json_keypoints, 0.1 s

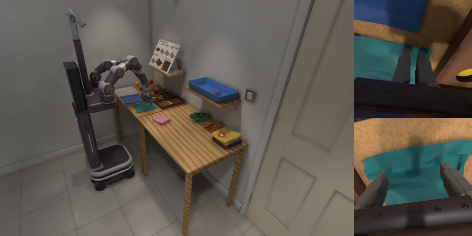R 446 -105 53, 0 0 -100, -100 0 0, 94. L 523 40 16, 0 -24 -97, 100 -1 0, 14. Base. Camera -290 -1768 951, 48 72 -50, 84 -54 2
{"right": {"points": [446.0, -105.6, 173.1, 503.4, -105.5, 53.4, 389.6, -105.3, 52.9]}, "left": {"points": [523.1, 69.1, 132.5, 540.0, 39.6, 16.1, 505.5, 39.9, 16.1]}, "base": [0.0, 0.0, 0.000]}

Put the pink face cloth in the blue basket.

{"right": {"points": [446.3, -105.2, 173.2, 503.6, -105.2, 53.4, 389.9, -105.0, 53.0]}, "left": {"points": [522.1, 73.1, 127.8, 538.4, 44.3, 11.2, 503.9, 44.6, 11.4]}, "base": [0.0, -0.2, 0.000]}
